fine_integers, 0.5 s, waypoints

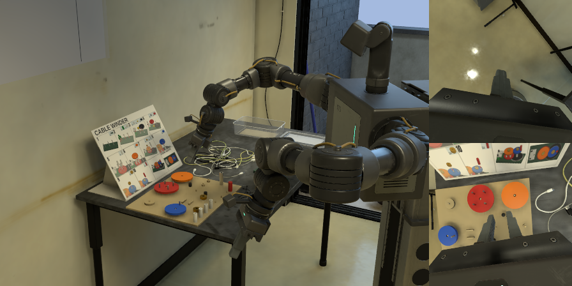R 553 -543 135, 39 -18 -90, -45 -89 -1, 26. L 507 291 202, 42 0 -91, 0 -100 0, 0. Base. Camera 699 1454 925, -11 -93 -34, -99 12 0
55330,-54295,13481,28973,-6880,6543,2600,50698,29080,20225,-30651,-10,-6745,0,0,0,0

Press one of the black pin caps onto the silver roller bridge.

55499,-54513,4991,28808,-7293,6450,2600,50719,29066,20212,-30649,-15,-6738,0,-3,0,2
